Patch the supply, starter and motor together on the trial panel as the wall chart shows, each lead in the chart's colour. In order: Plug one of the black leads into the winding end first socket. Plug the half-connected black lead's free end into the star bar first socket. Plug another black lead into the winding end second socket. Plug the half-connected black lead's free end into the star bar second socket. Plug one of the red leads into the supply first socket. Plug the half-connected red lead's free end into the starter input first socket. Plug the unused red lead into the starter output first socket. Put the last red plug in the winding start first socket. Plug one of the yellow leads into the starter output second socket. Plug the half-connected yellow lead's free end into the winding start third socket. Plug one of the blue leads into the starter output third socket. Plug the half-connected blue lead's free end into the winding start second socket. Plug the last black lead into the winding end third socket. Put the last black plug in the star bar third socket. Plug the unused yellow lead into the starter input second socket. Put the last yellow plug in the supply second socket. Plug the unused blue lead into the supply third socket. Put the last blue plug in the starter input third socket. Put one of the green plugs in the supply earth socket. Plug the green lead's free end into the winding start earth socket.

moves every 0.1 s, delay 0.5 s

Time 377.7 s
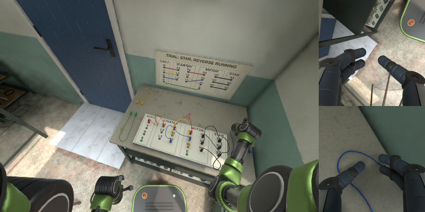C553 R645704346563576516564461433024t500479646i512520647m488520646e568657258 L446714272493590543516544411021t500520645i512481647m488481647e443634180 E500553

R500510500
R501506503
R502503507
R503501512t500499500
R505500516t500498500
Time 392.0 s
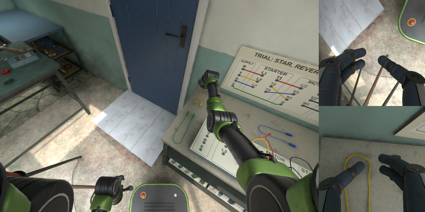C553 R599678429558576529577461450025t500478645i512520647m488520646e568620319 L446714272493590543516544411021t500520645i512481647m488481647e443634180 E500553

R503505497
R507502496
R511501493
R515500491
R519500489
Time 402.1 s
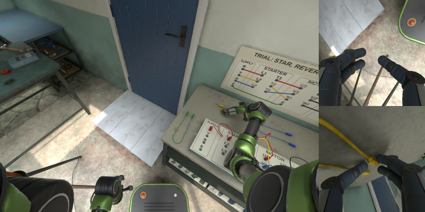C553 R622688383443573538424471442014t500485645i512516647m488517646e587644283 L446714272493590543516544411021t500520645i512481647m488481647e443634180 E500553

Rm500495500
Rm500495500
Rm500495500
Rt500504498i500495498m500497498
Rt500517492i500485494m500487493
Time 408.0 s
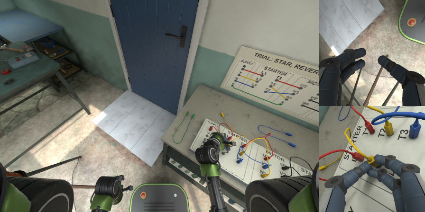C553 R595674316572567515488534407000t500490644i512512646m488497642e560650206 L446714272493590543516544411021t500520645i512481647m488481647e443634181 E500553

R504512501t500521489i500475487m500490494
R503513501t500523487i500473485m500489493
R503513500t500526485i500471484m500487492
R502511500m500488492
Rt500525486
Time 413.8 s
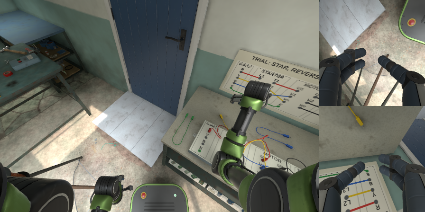C553 R616645368496583556408475530024t500479645i512520647m488520647e574649282 L446713272493590543516544411021t500520645i512481647m488481647e443634180 E500553

R500473499e499471498 L499474499e500471501
R499479499e498475496 L499479499e500474502
R499487499 L500487500
hold
hold
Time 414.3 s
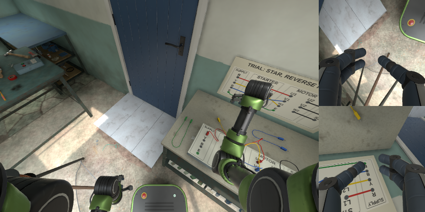C553 R616644368496583556408475530024t500479645i512520647m488520647e574649282 L446712272493590543516544411021t500520645i512481647m488481647e443633180 E500553

hold
R500500499
R500510498501500499500
R500523497502500498500
R500541496
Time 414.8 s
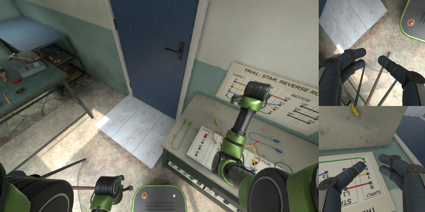C553 R616646368496583556408475530024t500479645i512520647m488520647e574649281 L446714272493590543516544411021t500520645i512481647m488481647e443634180 E500553

R500554495500500499500
R499568495499501500500
R499577495498501500500
R499584495498501501500
R499585496
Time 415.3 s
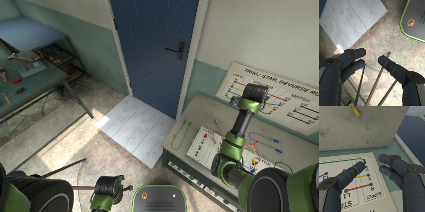C553 R616650368497582557408476530024t500479645i512520647m488520647e573650279 L446714272493590543516544411021t500520645i512481647m488481647e443634180 E500553

R499579498
R499569500501499500500
R499556502
R499542503
R499526502
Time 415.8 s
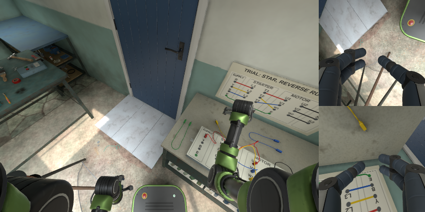C553 R616677367497583555408476531024t500479645i512520647m488520647e568655269 L446714272493590543516544411021t500520645i512481647m488481647e443634180 E500553

R499513501501500499500
hold
hold
hold
hold
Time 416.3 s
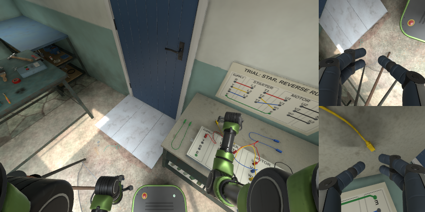C553 R616701368496583556408475530024t500479645i512520647m488520647e566656264 L446714272493590543516544411021t500520645i512481647m488481647e443634180 E500553

R499507504501500500500
R499514508
R498521512502501501500
R498523513
R498523512502501500500
R499521510
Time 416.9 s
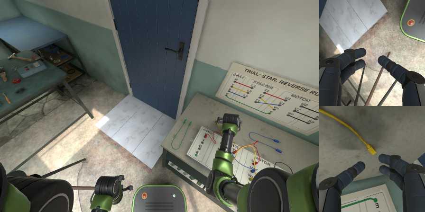C553 R616704368497583556408476530024t500479645i512520647m488520647e566656264 L446714272493590543516544411021t500520645i512481647m488481647e443634180 E500553

R499518506
R499513504
R500508502
hold
hold
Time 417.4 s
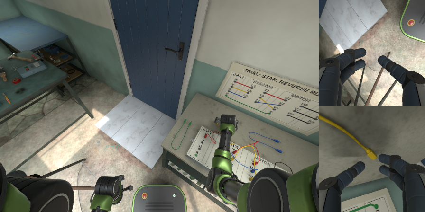C553 R615711372497582558408475530024t500479645i512520647m488520647e566655266 L446714272493590543516544411021t500520645i512481647m488481647e443634180 E500553

Rt500502501i500495500m500495500
Rt500503501i500494500m500494500
R499503500t500503501
Rt500504501i500494500m500494500
Rt500504500i500494499m500494499
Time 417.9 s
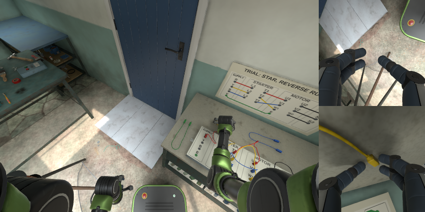C553 R616715374497581558408475530023t500480645i512520647m488520647e567655268 L446714272493590543516544411021t500520645i512481647m488481647e443634181 E500553

Rt500504500i500494499m500494499
Rt500501500i500494500m500494500
Rt500499500i500499500
Rm500494500
Rt500501499i500498499m500496499
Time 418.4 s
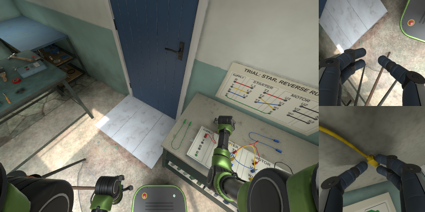C553 R616716374498581558408475530013t500484645i512514647m488514647e567655269 L446714272493590543516544411021t500520645i512481647m488481647e443634181 E500553

Rt500514494i500488495m500490495
Rt500526487i500479490m500480490
Rt500533480i500473485m500474485
Ri500472484m500480489
Rt500525485i500469483
R499503499i500468482
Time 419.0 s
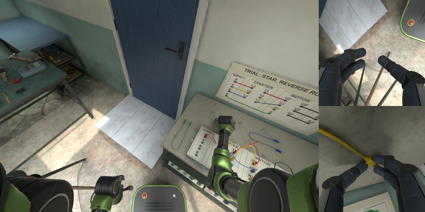C553 R616715375497581559408475530008t500485646i512510647m488510647e567655269 L446714272493590543516544411021t500520645i512481647m488481647e443634181 E500553

hold
hold
hold
hold
R499491499495497499500t500523487
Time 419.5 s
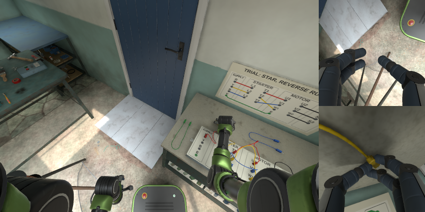C553 R616716374497581559408475530000t500492642i512512647m488496640e567655269 L446714272493590543516544411021t500520645i512481647m488481647e443634181 E500553

R500479499489493498500
R497461496482487496500i500467481
R494447491476482495500t500518491i500470484m500493496
R488437481471478495500t500513495i500475487m500497499
R485431473468475495500t500514494i500474486m500496498
R485426469469474494500t500518491i500471484m500493496
R486423469472474492500t500522488i500469483m500491494
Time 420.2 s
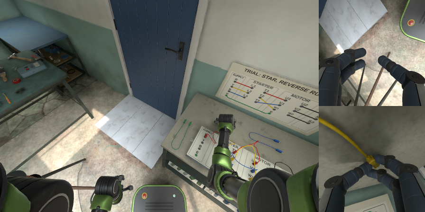C553 R615713374496584553407478528000t500492642i512512647m488496640e567654269 L446714272493590543516544411021t500520645i512481647m488481647e443634180 E500553

R487425472477473486500t500524486i500467481m500488493
R485431474483471479500m500489493
R482447475489470472500i500466480
R478465474494470467500
R475481471498470464500
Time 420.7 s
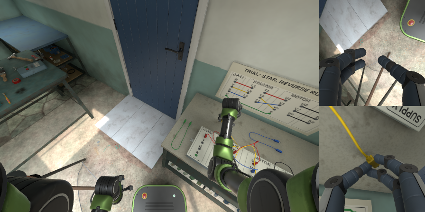C553 R611689366493598518400492505000t500491643i512512647m488496641e569652277 L446714272493590543516544411021t500520645i512481647m488481647e443634180 E500553

R473491469501469463500
R472495468503468464500
R471497467504466465500
R470497467504464467500 L500500499
R468498467503462469500
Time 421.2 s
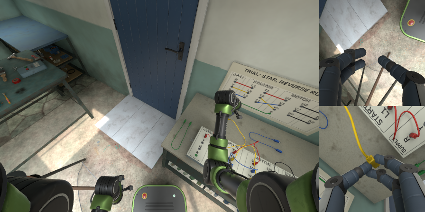C553 R606668356521598501408520468000t500492643i512512647m488495640e564653275 L446714272493590543516544411021t500520645i512481647m488481647e443634180 E500553

R465500468502461471500
R463504468501459474500t500522488i500466479
R462515469498458476500
R463529471494458479500
R468549479488464481500
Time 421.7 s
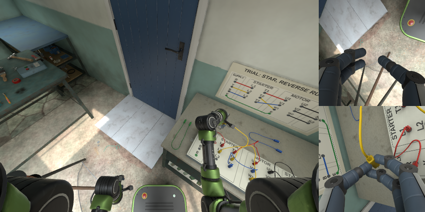C553 R596666345558578522447557437000t500492643i512512647m488495640e557658243 L446714272493590543516544411021t500520645i512481647m488481647e443634181 E500553

R473564487483472483500
R476569493482480484500
R477564494483486485500
R479551494486490488500i500465478
R483538493489493491500
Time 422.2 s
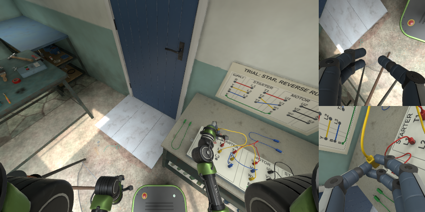C553 R583670335561558553506564423000t500492643i512512647m488495640e562651209 L446714272493590543516544411021t500520645i512481647m488481647e443634181 E500553

R489524494493496494500
Rt500517492i500468481m500493496
R497505499498499499500t500511496i500472485m500497499
Rt500505499i500476488m500502501
Ri500477488
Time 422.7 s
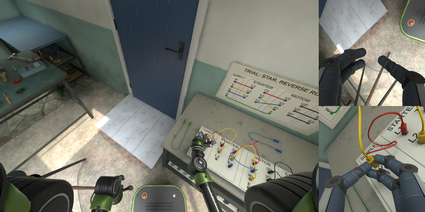C553 R574693331560558555536542417000t500492643i512512647m488495640e566649204 L446714272493590543516544411021t500520645i512481647m488481647e443634181 E500553

Rt500508497i500478488
hold
Rt500510496i500480490
hold
R501504499502500502500
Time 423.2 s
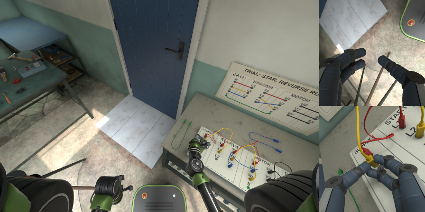C553 R572697330561558554540537416000t500489645i512510647m488496641e568649205 L446714272493590543516544411021t500520645i512481647m488481647e443634181 E500553

R501510499504500503500
R501512499504500504500
R500511499
R500509500
R500509500
R500508500
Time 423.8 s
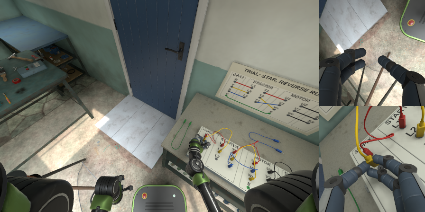C553 R572697330560558554540537416000t500488645i512509646m488497641e568649205 L446714272493590543516544411021t500520645i512481647m488481647e443634181 E500553

R500508500
R500509500
R501510501t500512495i500479489m500499500
R502512502500500500500t500516493i500477487m500497498
R503512503t500519491i500475486m500494497
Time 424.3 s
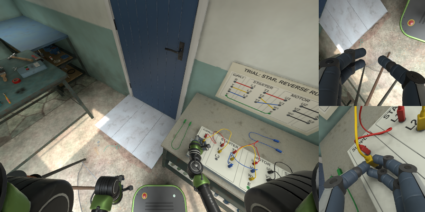C553 R572702330558559556538542418000t500488645i512509646m488497641e567649205 L446714272493590543516544411021t500520645i512481647m488481647e443634181 E500553

R503512502t500522489i500473485m500492496
R503512502t500525486i500472483m500491495
R502512502t500528484i500470482m500490494
R502511502
Rt500530481i500474487
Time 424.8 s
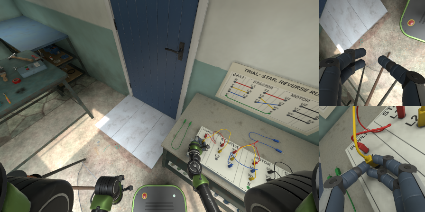C552 R572704330558558557538542418000t500488645i512509646m488497641e567650206 L446714272493590543516544412021t500520645i512481647m488481647e443634181 E500553

hold
hold
hold
R500506500t500517491i500485494m500495497
R499503498t500502500i500498500m500499500
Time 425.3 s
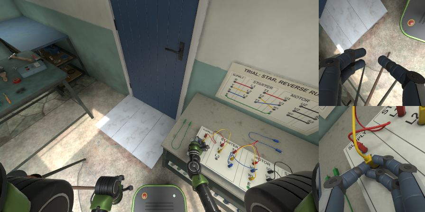C552 R573706331559557557539542418000t500488645i512508645m488493640e567650208 L447714273493590543516544412021t500520645i512481647m488481647e444634182 E500553

R499502498t500499500i500501500m500501500
R499502499t500498500i500502500m500503500
Rt500497499i500503499m500504500
Rt500493500i500507500m500514503
R499498499t500494501i500508501m500524506
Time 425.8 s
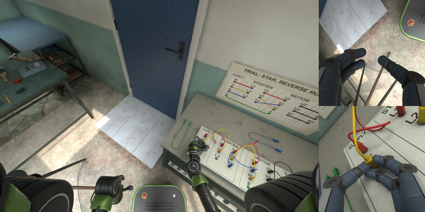C552 R573706331559557557539542418000t500488644i512509646m488493640e567650208 L447714273493590543516544412021t500520645i512481647m488481647e444634182 E500553

R500496499t500497501i500507501m500529507
R500495499t500499501i500503501m500530507
R499494497i500501500m500528505
R496491495m500525504
R494487491500500501500t500499500i500501500m500523504
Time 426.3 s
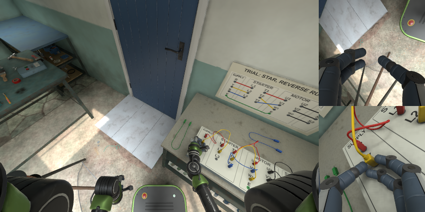C553 R572706330558558557538542418006t500482644i512515646m488497640e567650206 L446714272493590543516544411021t500520645i512481647m488481647e443634181 E500553

R496485488502504509500m500518503
R501482484505508518500m500511502
R504480483508512529500m500495500
R504477483510516536500m500485499
R503475487512518540500m500484499
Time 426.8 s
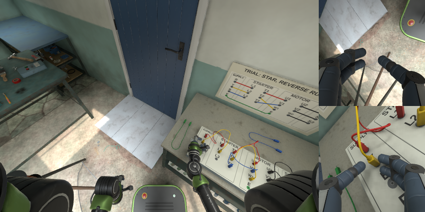C553 R571703329558558557538542418024t500480645i512519647m488524646e568649206 L446714272493590543516544411021t500520645i512481647m488481647e443634181 E500553

R501473493514520541500m500488499
R500473500515521541500m500494499
R499473506516523540500
R500475514517524538500
R502477520517526537500
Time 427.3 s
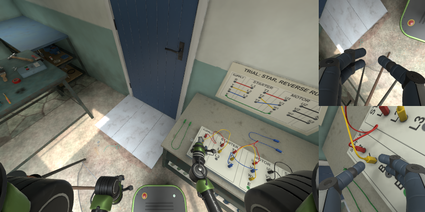C553 R571696323546570555513556418028t500479645i512520647m488529648e570646199 L446714272493590543516544411021t500520645i512481647m488481647e443634181 E500553

R505480527517528535500
R508484531517530534500
R512488537516533532500
R516492541516535530500
R522495545515537528500
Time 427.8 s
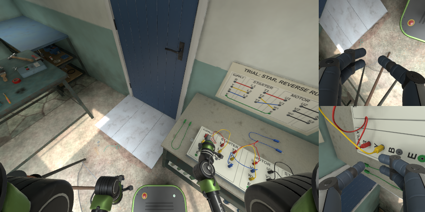C553 R570686324522576560458563435024t500479645i512520647m488520647e566644195 L446714272493590543516544412021t500520645i512481647m488481647e443634181 E500553

R528498546514538527500
R535500547513539526500
R541501547513540524500
R549501546513541522500
R557500543513542521500
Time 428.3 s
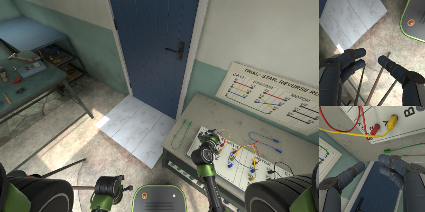C553 R574681337517570569414545475024t500479645i512520647m488520647e562650207 L446714272493590543516544412021t500520645i512481647m488481647e443634181 E500553

R566499538513542519500
R573498532513542518500
R578497524514542516500
R582497517515541514500
R583497508515540512500
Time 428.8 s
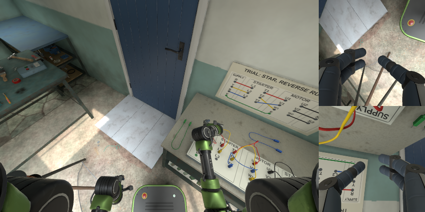C553 R589681355531565570405513530024t500479645i512520647m488520647e557658233 L446714272493590543516544411021t500520645i512481647m488481647e443634181 E500553

R584498500516539510500
R584499492518538509500
R583501485519538507500
R580504478522539505500
R576507472524540503500
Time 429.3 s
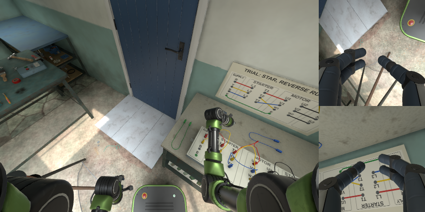C553 R618681366552562559435483574024t500479645i512520647m488520647e560657260 L446714272493590543516544411021t500520645i512481647m488481647e443634180 E500553

R567511469526539502500
R558513468528539500500
R546515470531537498500
R536516473533536497500
R526516479534535497500
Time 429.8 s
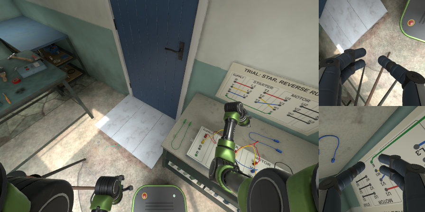C553 R650681362571556542481457589024t500479645i512520647m488520647e570652275 L446714272493590543516544411021t500520645i512481647m488481647e443634180 E500553

R520515484535534497500
R517513489536533497500
R517510492536533498500
R519506495537532499500
R523502496537533500500
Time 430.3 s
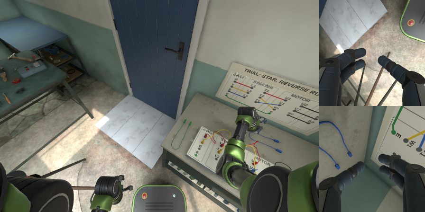C553 R671687351588543521521426564024t500479645i512520647m488520647e578649278 L446714272493590543516544411021t500520645i512481647m488481647e443634180 E500553

R527500495536533501500
R530497495536533501500
R532496494536533503500
R533494493536533503500
R533494493535533505500
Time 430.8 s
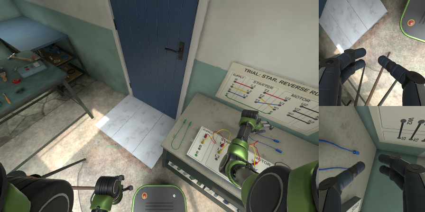C553 R679691347594535499535407511024t500479645i512520647m488520647e582648279 L446714272493590543516544411021t500520645i512481647m488481647e443634180 E500553

R531495493535533505500
R528496494535533506500
R524497496534531506500
R516498498525523505500
hold
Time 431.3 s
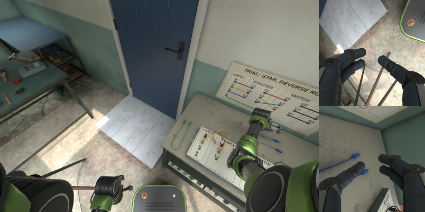C553 R690690344587544476529417452024t500479645i512520647m488520647e590643284 L446714272493590543516544411021t500520645i512481647m488481647e443634180 E500553

hold
R500498499503502500500
R499498499
hold
hold
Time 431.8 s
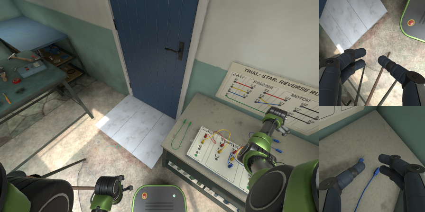C553 R700690343571562467507446416024t500479645i512520647m488520647e599636286 L446714272493590543516544411021t500520645i512481647m488481647e443634180 E500553

hold
hold
hold
R498498499
hold
hold
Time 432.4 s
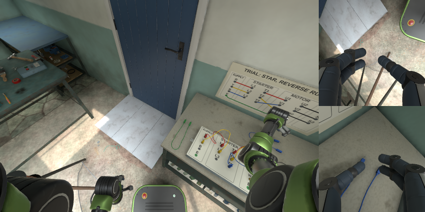C553 R700690343570564467505450414024t500479645i512520647m488520647e600636286 L446714272493590543516544411021t500520645i512481647m488481647e443634180 E500553

hold
R502499501507506502500
R505499502514512503500
R506500504518515504500
R505500504517513504500
R502500503512509502500
hold
R499499500503502500500
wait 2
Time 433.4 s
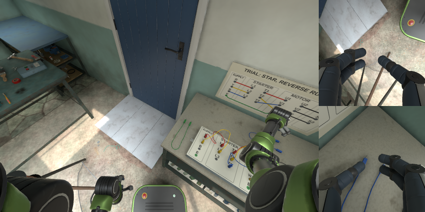C553 R701690343565569468498459409024t500479645i512520647m488520647e602635287 L446714272493590543516544411021t500520645i512481647m488481647e443634180 E500553

hold
R500501499 L499502499
R499507499e501508500 L499509499e500509500
R499516499e501517500 L499518499e500518500
R499526499e500525500 L499527499e500526500
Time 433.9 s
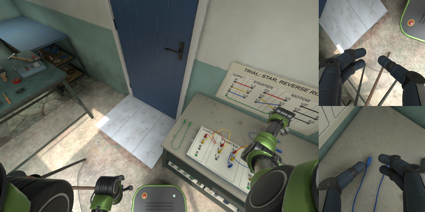C553 R702691344561573470491469405024t500479645i512520647m488520647e603634286 L446714272493590543516544411021t500520645i512481647m488481647e443634180 E500553

R499531499e501528501 L499532499e500529501
R499530499e501528501 L499532500e500530501
R499525499e500529500 L499526500e500528500
Re500522500 L499517500e500521499
L499508499
hold
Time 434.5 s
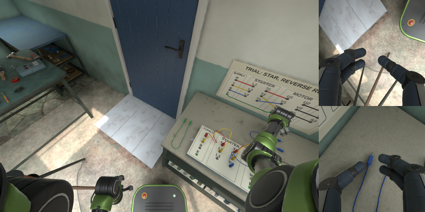C553 R702692344561573470492469405024t500479645i512520647m488520647e603633287 L446715272493590543516544411021t500520645i512481647m488481647e443633180 E500553

R499500499
hold
hold
hold
R504506496
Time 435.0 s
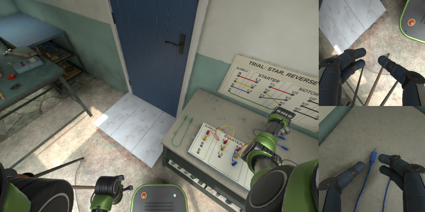C553 R702691344561573470491469405024t500479645i512520647m488520647e603634286 L446714272493590543516544411021t500520645i512481647m488481647e443634180 E500553

R509513492
R514519489
R515520488501501499500
R513520490
R510520491
R507516494
R505513496
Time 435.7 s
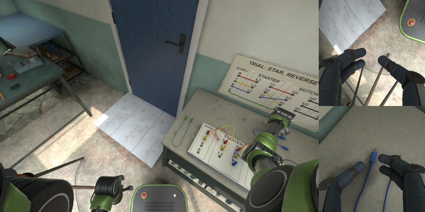C553 R703692344561573470491468406024t500479645i512520647m488520647e604634287 L446714272493590543516544411021t500520645i512481647m488481647e443634180 E500553

hold
hold
Rt500498501
Rt500502501i500496500m500496500
R499503498t500503501i500495500m500495500
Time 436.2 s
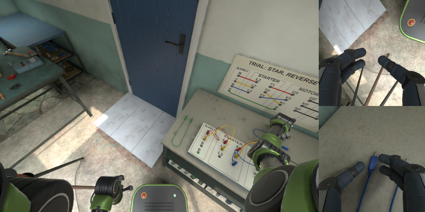C553 R708701340561573470490469405024t500479645i512520647m488520647e608630287 L446714272493590543516544411021t500520645i512481647m488481647e443634180 E500553

Rt500503501i500495500m500495500
Rt500504501i500495500m500495500
Rt500504501i500495500m500495500
Rt500504500i500495500m500495500
Rt500505500i500494500m500495500
